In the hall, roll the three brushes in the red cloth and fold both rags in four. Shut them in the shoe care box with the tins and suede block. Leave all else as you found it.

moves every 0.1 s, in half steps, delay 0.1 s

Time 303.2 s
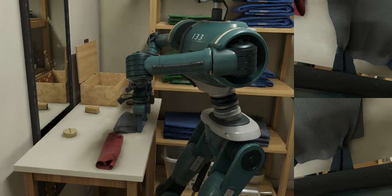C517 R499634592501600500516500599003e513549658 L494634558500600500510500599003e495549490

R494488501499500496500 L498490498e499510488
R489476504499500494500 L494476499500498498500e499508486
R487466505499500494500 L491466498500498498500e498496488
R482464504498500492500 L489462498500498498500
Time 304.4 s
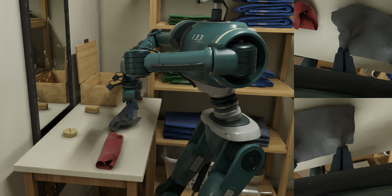C517 R486617594513599498516500599003e513544659 L482617558504600500509500600003e494545487

R466478505499500496500 L466478503
R464482506501500496500 L464480504
R466484503501500496500 L466482505
R472486502 L472486504
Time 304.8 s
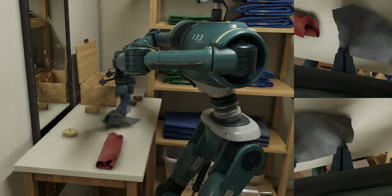C517 R479613595516599498516499599003e510544658 L475613559505600499510500600003e494543489

R480490502500500498500 L480490502500498498500
R490494500
R496498501 L496500501500500500500
hold
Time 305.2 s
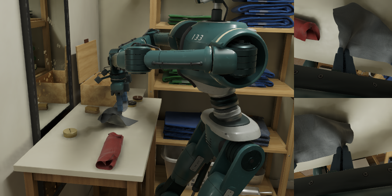C517 R476611596517599498516499599003e508544657 L472612559506600499509500600003e494543490

L500500500
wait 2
R500502500
hold
R500502500
hold
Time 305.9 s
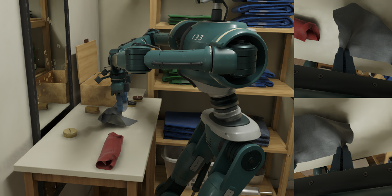C517 R476612596517599498516499599003e508544657 L472611559505600499509500600003e494543490

hold
R502500498500504500500 L494502499500504500500
R503502495502510500500 L488502501500508502500
R502502491502516502500 L482504500501514504500
R503502487503522503500 L476504501501520504500
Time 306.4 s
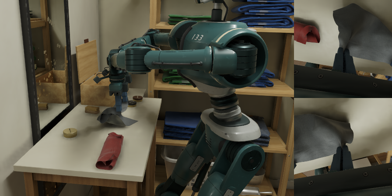C517 R477612595517599498522498597003e508545657 L470612559504600499515500599003e494543491

R503502485503524503500 L471504500501524504500
R503504485505524503500 L469506500501524506500
R503504487505524503500 L469506500501524506500
R503502487505526503500 L469506500501524506500
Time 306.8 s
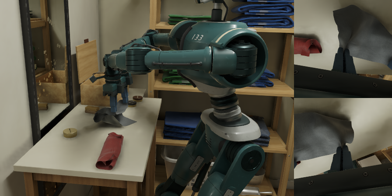C517 R477613592514599498539496592003e507545656 L464613559501600500532500595003e495544493

R503502485503526505500 L469504500501524506500
R503504485503524505500 L471506500501524506500
R505506485503522503500 L473508500501524504500
R505510487503520503500 L479512496500522502500
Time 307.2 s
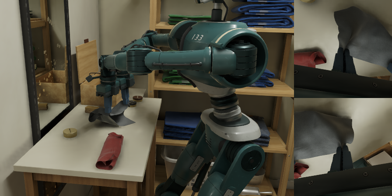C517 R478613589511599498555495583003e505546655 L458614559498600500548501588003e495545495

R507516486503516503500 L490520492500518500500
R507522484501512504500 L499526488500514500500
R508526482501510504500 L503530487500512498500
R509528484501508506500e488508490 L505530487499510496500
